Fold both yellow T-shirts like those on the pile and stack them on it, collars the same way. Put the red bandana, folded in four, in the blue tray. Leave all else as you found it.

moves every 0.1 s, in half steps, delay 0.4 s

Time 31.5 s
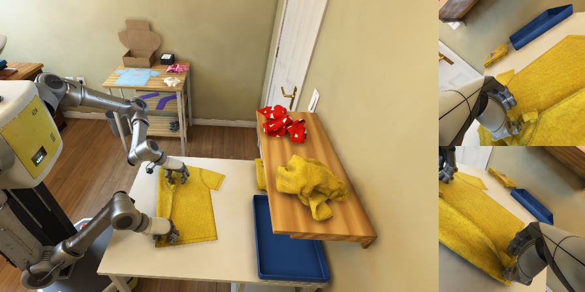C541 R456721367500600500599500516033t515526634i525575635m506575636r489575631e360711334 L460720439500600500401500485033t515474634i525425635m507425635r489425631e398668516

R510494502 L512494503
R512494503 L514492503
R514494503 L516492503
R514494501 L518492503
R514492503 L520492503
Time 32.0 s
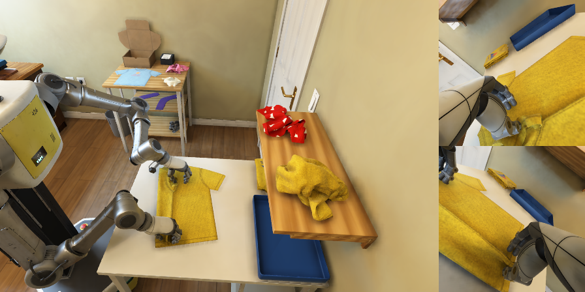C541 R459720367500600500599500516032t515526634i525575635m506575636r489575631e363710334 L463720439500600500401500485033t515474634i525425635m507425635r489425631e399667516

R516490503 L520492503
R518490503 L520490503
R518488503 L520486503
R520484503 L520482503e514482497
R522480503 L520480503
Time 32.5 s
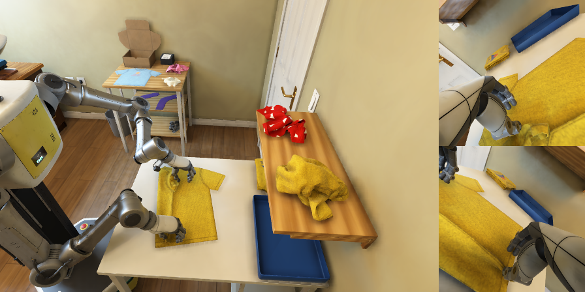C541 R463719368500600500599500516032t515526634i525575635m506575636r489575631e367709335 L468718440500600500401500484033t515474634i525425635m507425635r489425631e401666515

R522476503 L520478505
R522474505 L520474505
R524472505 L518470505
R524470505 L518470503
R518476503 L514476503
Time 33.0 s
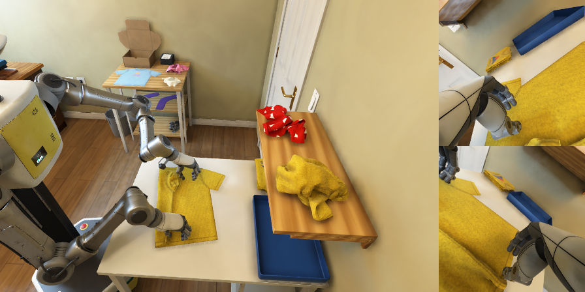C541 R468716369500600500599500516032t515526634i525575635m506575636r489575631e373708336 L473715440500600500401500485033t515474634i525425635m507425635r489425631e404662515

hold
L498496500
hold
hold
R498498500
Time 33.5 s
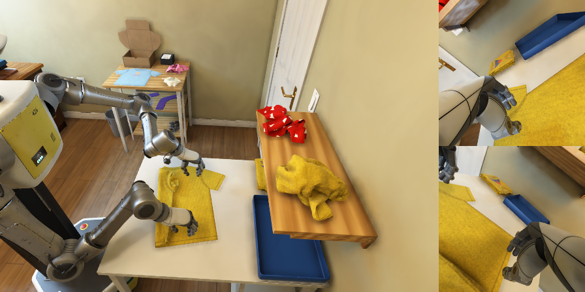C541 R475709370500600500599500516032t515526634i525575635m506575636r489575631e382704337 L479708441500600500401500484033t515474634i525425635m507425635r489425631e407659514

R496498500t500502500i500498500m500497500r500497500 L496500500t500497500i500501500m500501500r500502500
R490498502t501506500i500495500m500494500r500494500 L486498497t501494500i500504500m500505500r500506500
R482498503t501509500i500492500m500491500r500491500 L472498495t501491500i500508500m500508500r500509500
R474498503t502510500i500490500m500494500r500494500 L462498494t502491500i500510500m500511500r500505500
R468500503t501504500i500495500m500494500r500494500 L454500492t501497500i500504500m500505500r500505500e492506508
R464504504t501504500i500496500 L448500492t501497500i500504500m500505500r500504500
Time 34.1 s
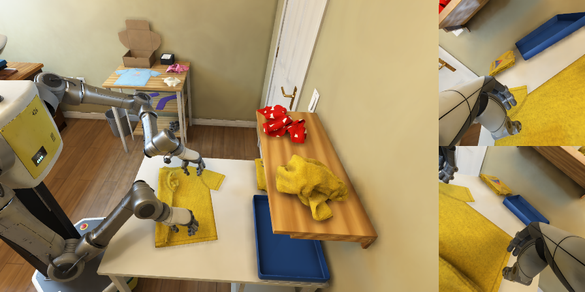C541 R475709370500600500599500516032t515527634i525575635m506574636r489575631e382704337 L479708441500600500401500484032t515473634i525425635m507425635r489425631e407659514

R462506504t501508497i499495498m500496498 L442502489t500497499m500501500
R460508502t500501500i500498500m500499500 L440504489t501484495i499509497m500504498
R460510500t500502499i500499499m500498499 L439504487t500499500i500502500m500501500
R458512500t500509497i500495498m500497499e471506481 L438506489t500495498i499503499m500502499e488514503
R458512500t500498501i500501501m500501500e471506477 L438508489t500488495i499507498m499505499
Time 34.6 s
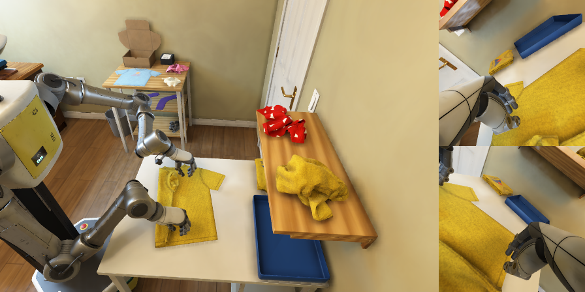C541 R468709371500600500599500516011t516537634i525565635m506564636r489564632e377707337 L469708440501600500401501484013t516464634i525434635m507435635r489435631e404661516

R458516498t500502500i500499500m500499500e467508484 L440510489t499503501i500499500m500499500
R458520498t500507498i499496499m500498500 L442516489t499497499i500502499m500501500
R464522498t499496501i500502501m500501501 L446524492t498509504i501496502m500496502
R474524497t499494502 L454534492t499506502m500498501
R486526499 L472536495
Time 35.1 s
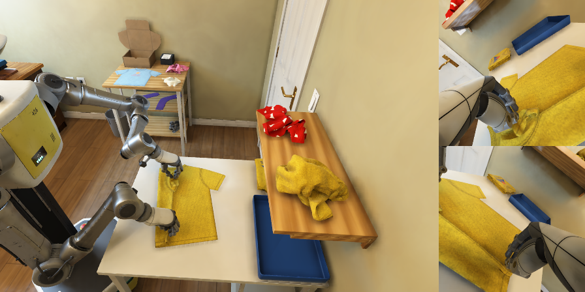C541 R458712371500600499599500516000t518545632i524559634m506561634r489563632e368709334 L453710437501600500401501484000t518454631i524441634m506440634r489437631e400665518

R496526500 L490536498
R500522500 L502532500t500501500e494506500
R502516500 L504526502
R500508500 L502512502
hold
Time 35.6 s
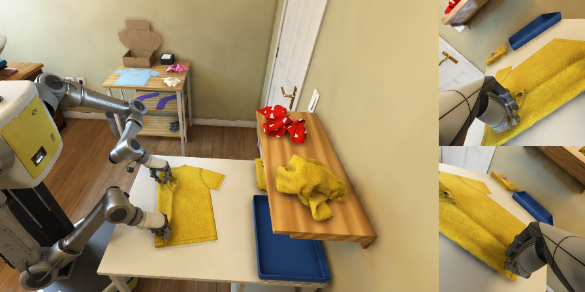C541 R450718371500600500599500516007t517539634i524563636m506562635r489563632e358711333 L441717435500600500401500484007t517461634i525437636m506437635r489437631e395672517

hold
hold
R500498500 L500500500
R504498500 L506500500
R508498500 L514498501
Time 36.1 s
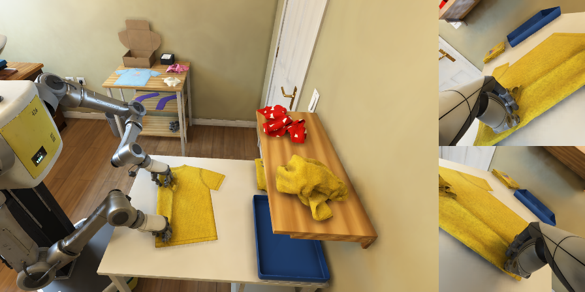C541 R451722371500600500599500516008t517539634i524563636m506563636r489563632e356712333 L442722435500600500401500485008t517461634i525437636m506437635r489437631e393674517

R512498501 L520496503
R512500503 L522498503
R512500503 L524500505
R514498503 L524498503
R514498503 L526498505
R514498503 L526498505e512486499
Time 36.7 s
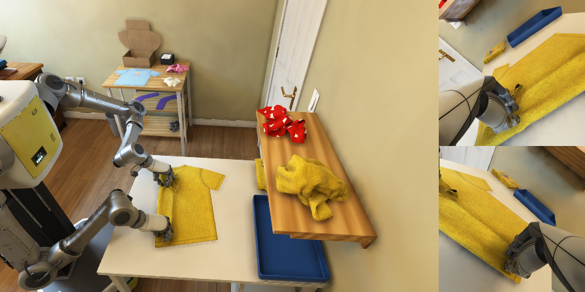C541 R453722371500600499599500516008t517539634i524563636m506563636r489563632e358711333 L445722436500600500401500484008t517461634i525437636m506437635r489437631e394673517

R514498503 L526498505
R516498503 L526498505
R516500503 L526498503
R514498503 L526498503
R512498503 L522498503
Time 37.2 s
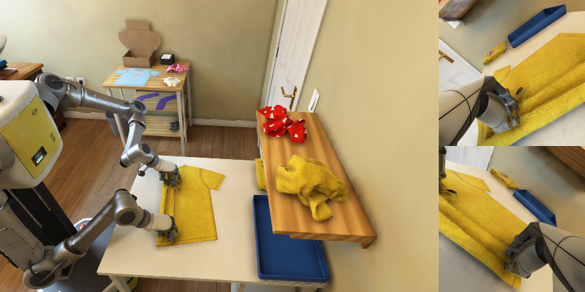C541 R456722371500600500599500516008t517539634i524563636m506563636r489563632e361711334 L451722437500600500401500484008t517461634i525437636m506437635r489437631e396671517

R512498501 L522498503
R512498501 L520498503
R510498500 L518498503
L510498502
hold
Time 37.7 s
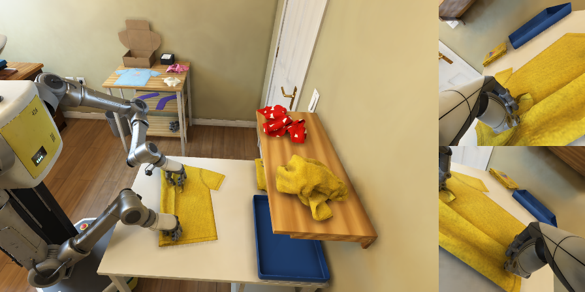C541 R461723372500600499599500516008t517539634i524563636m506563636r489563632e365710334 L459723438500600500401500484008t517461634i525437636m506437635r489437631e398669516

R498498500
hold
hold
R496500500 L498496500
R492500500 L498494500
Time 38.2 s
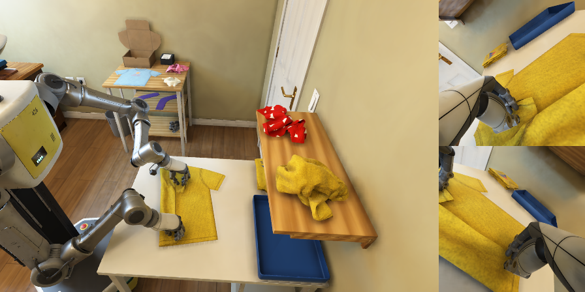C541 R463723372500600500599500516008t517539634i524563636m506563636r489563632e367709335 L463722438500600500401500485008t517461634i525437636m506437635r489437631e399668515

R490498500 L498492500
R490498500 L498492498
R490498500 L498492498
R490498500 L498490500
R490498498 L498490500
R490498498 L498492500
